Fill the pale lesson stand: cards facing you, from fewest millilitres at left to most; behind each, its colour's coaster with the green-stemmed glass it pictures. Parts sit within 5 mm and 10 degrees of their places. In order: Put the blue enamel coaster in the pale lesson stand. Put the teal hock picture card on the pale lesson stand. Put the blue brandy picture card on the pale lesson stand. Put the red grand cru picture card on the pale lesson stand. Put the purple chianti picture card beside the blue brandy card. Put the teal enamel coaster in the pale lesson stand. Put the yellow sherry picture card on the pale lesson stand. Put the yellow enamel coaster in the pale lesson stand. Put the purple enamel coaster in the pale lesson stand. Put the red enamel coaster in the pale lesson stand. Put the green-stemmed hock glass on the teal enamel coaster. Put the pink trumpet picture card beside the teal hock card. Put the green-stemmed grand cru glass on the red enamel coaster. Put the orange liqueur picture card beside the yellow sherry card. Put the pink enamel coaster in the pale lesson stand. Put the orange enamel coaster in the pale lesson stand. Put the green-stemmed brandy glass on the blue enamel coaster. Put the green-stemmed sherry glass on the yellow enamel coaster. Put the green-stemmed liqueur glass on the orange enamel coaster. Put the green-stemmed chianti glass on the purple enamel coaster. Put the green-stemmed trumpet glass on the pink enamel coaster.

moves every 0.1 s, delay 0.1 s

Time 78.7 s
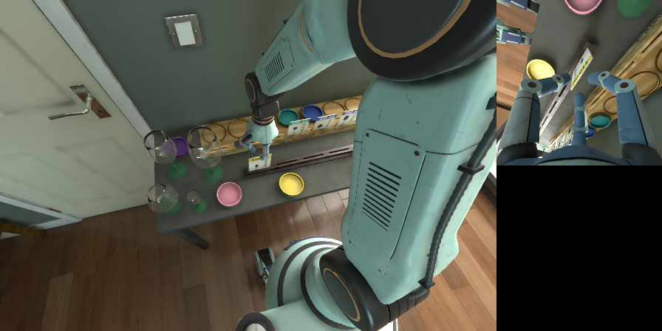C562 R511642340501600494478506597033t500476647i521512647m479512647e533514291 E486562

R500506500
hold
hold
hold
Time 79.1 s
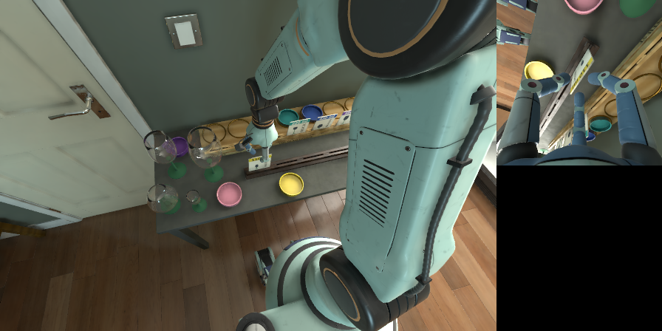C562 R511644340501600494478507597033t500476647i521512647m479512647e532515293 E486562

R500505501
R500511501
R500518500
R500523500499500500500
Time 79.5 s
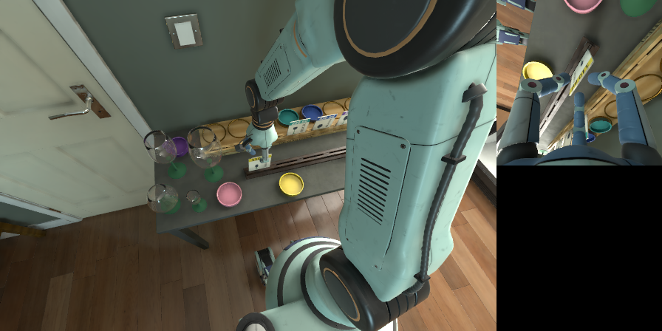C562 R511647340501600494478506597033t500476647i521512647m479512647e532516295 E486562

R500523500
R500521500
R500517500
R500512500
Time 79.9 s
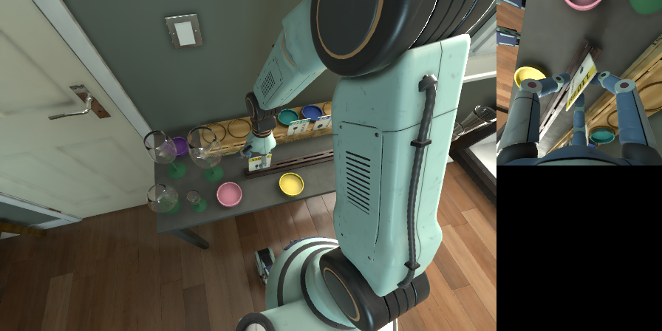C562 R511656340501600493478507597033t500476647i521512647m479512647e529521301 E486562

R500509500
R500507500
hold
hold
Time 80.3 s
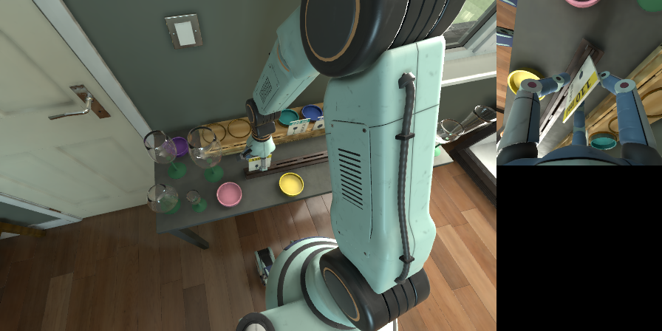C562 R511661340501600493478507597033t500476647i521512647m479512647e528523304 E486562

hold
Rt500505500i496497500m504497500
hold
Rt500505500i496497500m505497500
Rt500505500i496498500m505497500
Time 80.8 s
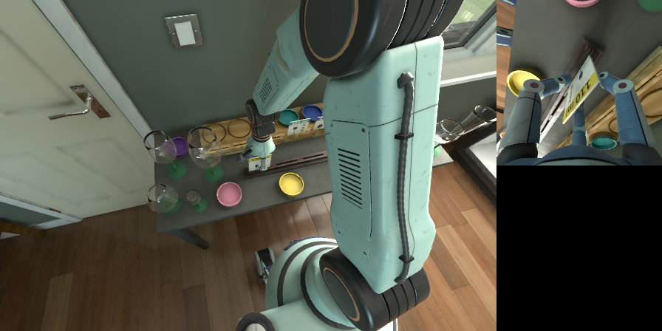C562 R511661340501600493478507597026t500479647i519510647m482511647e528523304 E486562

Rt500505500i496498500m505497500
Rt500505500i495498500m505497500
Rt500505500i495498500m505497500
Rt500505500i495497500m505497500
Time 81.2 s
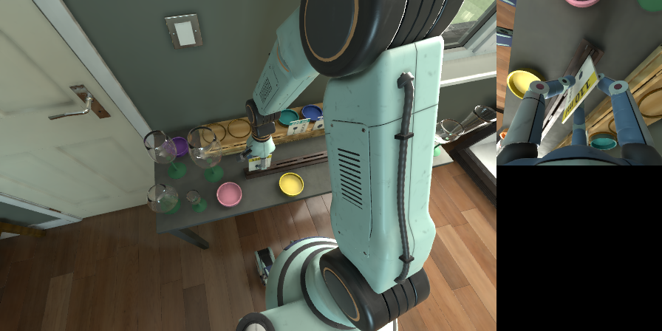C562 R511661340501600493478507597014t500485647i514508647m487507647e528523304 E486562

Rt500505500i495497500m505497500
Rt500501500i495497500m501499500
Ri495497499m500499499
Rt500502499m503498499
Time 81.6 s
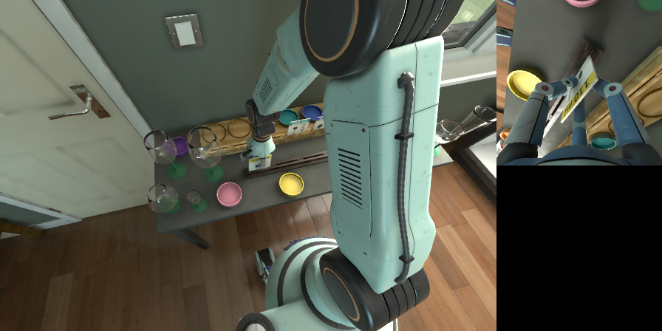C562 R511661340501600493478507597005t500489647i508505647m491506648e528523304 E486562

Rt500515492i484490488m518489488
Rt500527483i471482474m532481473
Rt500534474i464478460m538478459
hold
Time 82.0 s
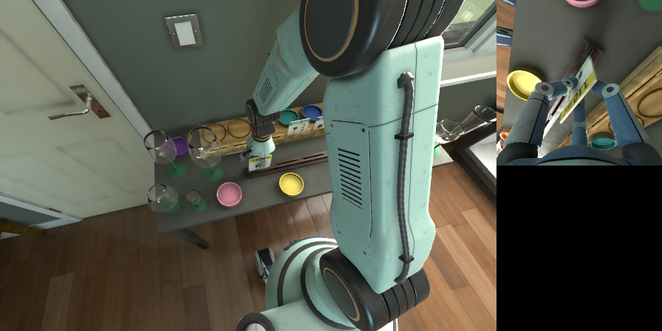C562 R511661340501600493478507597000t500491646i505504646m494504646e528523304 E486562

R500497500
R500491499
R499484501
R498479505
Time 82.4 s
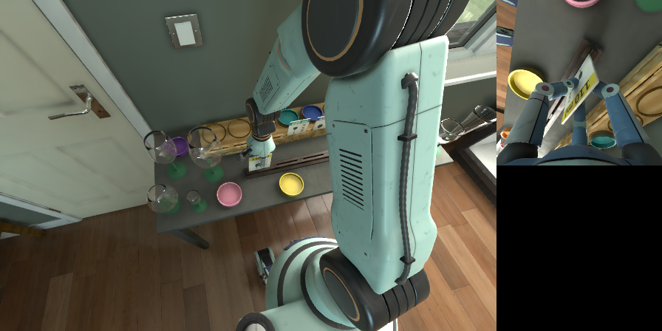C562 R511659340501600493478507597000t500492646i505504645m495504646e528522303 E486562

R492477515501500500500
R485477527
R480481536502500500500
R477484541503500501500
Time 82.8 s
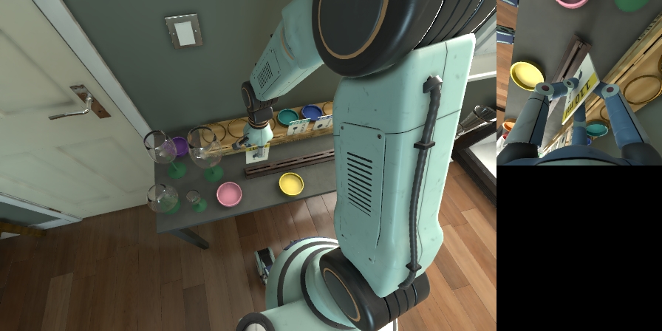C562 R507648349501600494478506597000t500492646i505504645m495504646e529521301 E486562

R478490539503500501500
R481498533
R487507524
R493514513501500500500
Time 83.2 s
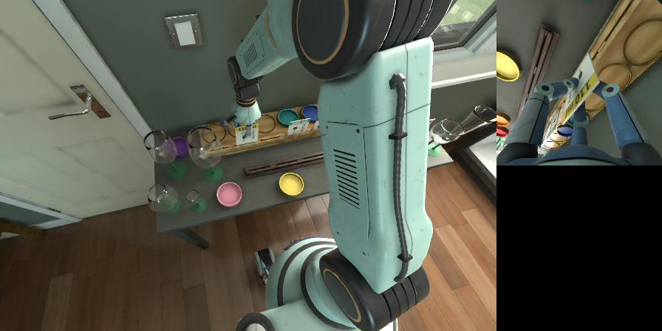C562 R498645365500600497478503598000t500492646i505504645m495504646e525527307 E486562

R497516505
R499512501
R500507500
R501503500
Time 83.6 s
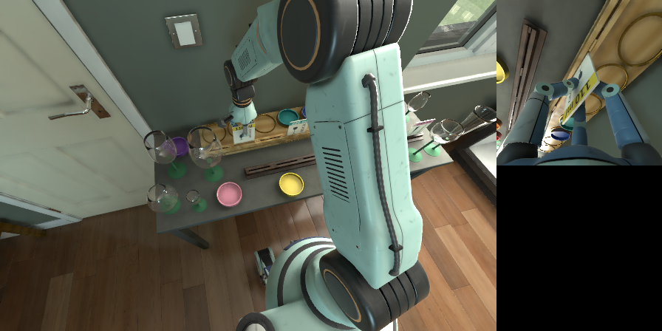C562 R497651367501600498478502598000t500492646i505504645m495504646e523530310 E486562

R501502500501500500500
hold
hold
hold
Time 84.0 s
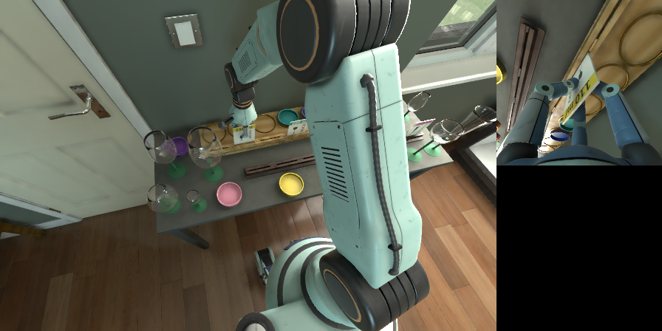C562 R497652367501600499478501598000t500492646i505504645m495504646e523530310 E486562

R500501500500501500500
R500502501
R500503502
R500504501
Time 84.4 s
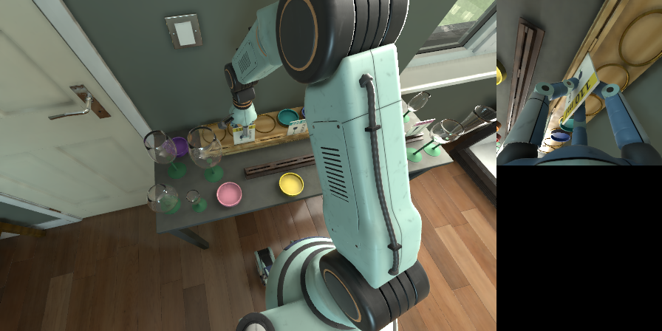C562 R497652367501600499479501598000t500492646i505504645m495504646e523530310 E486562

R500505500
R500504500
R500504500
R500505500
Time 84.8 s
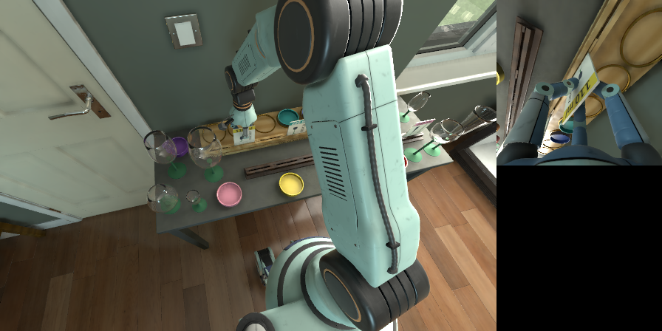C562 R497654367501600499479501598000t500492646i505504645m495504646e523531311 E486562

R500505500
R500505500
R500506500
R500506500
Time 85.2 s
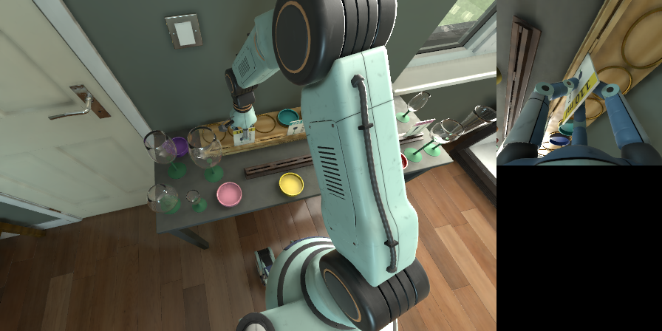C562 R497657367501600499479501598000t500492646i505504645m495504646e522533313 E486562

R500505500
R500505500
R500504500
R500502500
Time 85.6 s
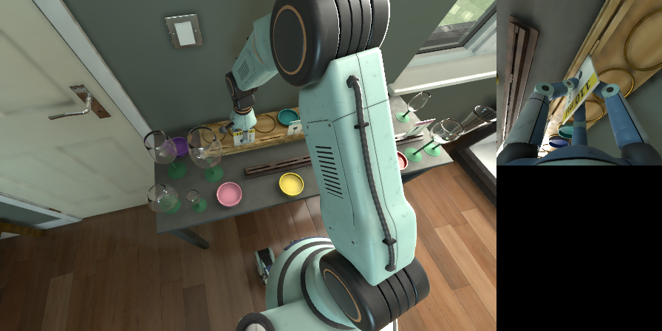C562 R497659367501600499479502598000t500492646i505504645m495504646e522534313 E486562

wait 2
Rt500517490i479487484m521487484
R500500500t500500501i499500500m501500500
R500499500t500498500i502501500m498501500
Rt500496499i503502499m497502499
Rt500490499i509504500m491505500
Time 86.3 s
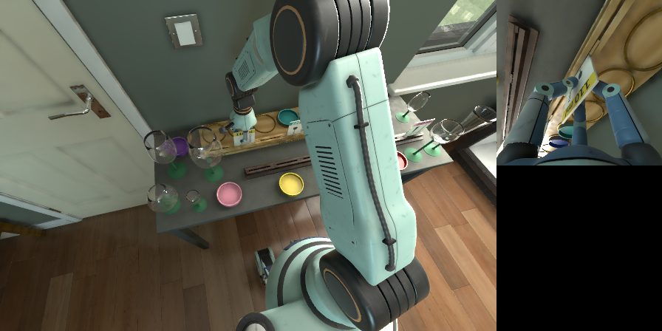C562 R497659367501600499479501598003t500489647i506506646m493506647e522534313 E486562

R499499500t500476499i519510500m480510500
R500495500t500469500i528515501m472515501
R500488500t500465501i533518501m467518501
R501478499t500473500i529516500m472516500
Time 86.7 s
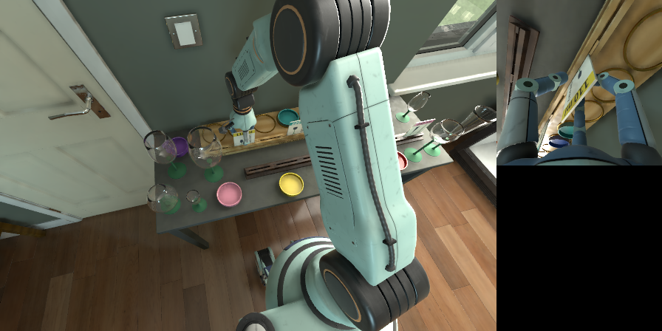C562 R497657367501600499479501598055t500461646i529517647m471517647e523532312 E486562

R502469498m482510499
R507461494
R512459489
R518466482
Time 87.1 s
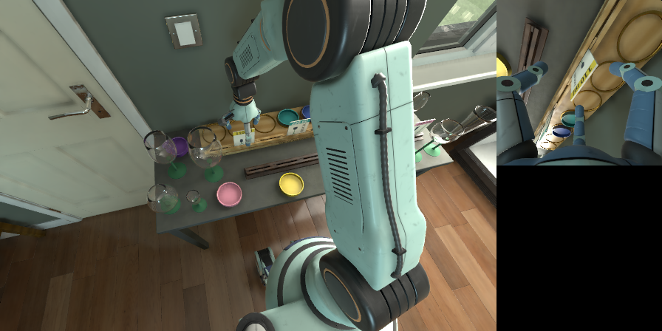C562 R499643365500600499479501598104t500440646i551530646m449530647e527523303 E486562

R523479477
R529492472
R534504467
R535513466
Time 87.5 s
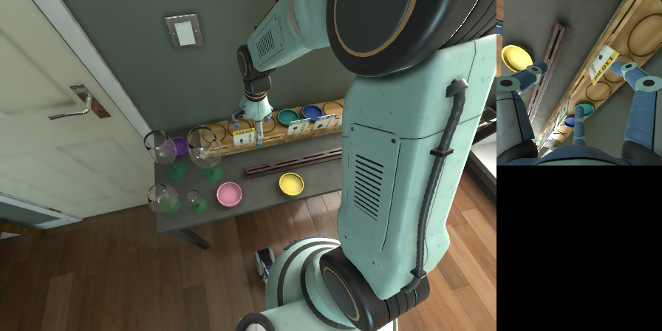C562 R510636354500600499479501598105t500439646i552530646m448530646e534515293 E486562

R534519467
R533522468
R533524469500499500500
R532526469
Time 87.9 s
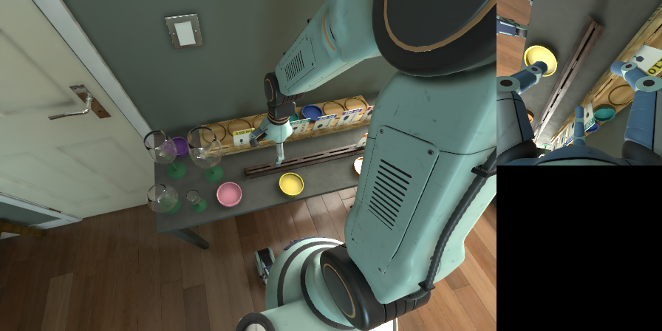C562 R523643341500600499479501598105t500439646i552530646m448530646e538512290 E486562

R531527469
R527527473
R523527477
R516524485
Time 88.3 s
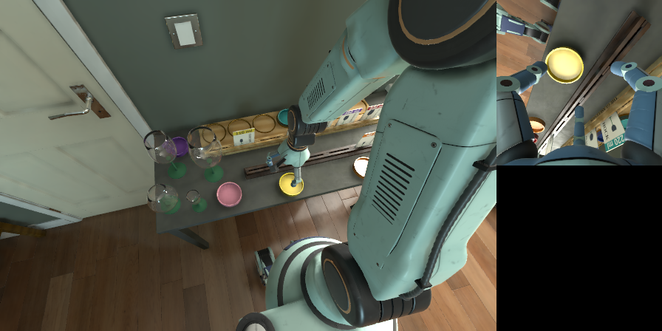C562 R536655328500600499478501598105t500439646i552530646m448530646e541513292 E486562

R510519491
R504515496
R501512499
R500508500
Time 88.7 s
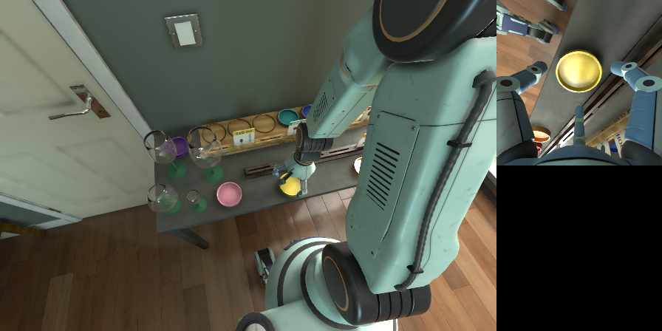C562 R541664323500600499478501598105t500439646i552530646m448530646e542517299 E486562

R500505500
hold
R500501500
hold
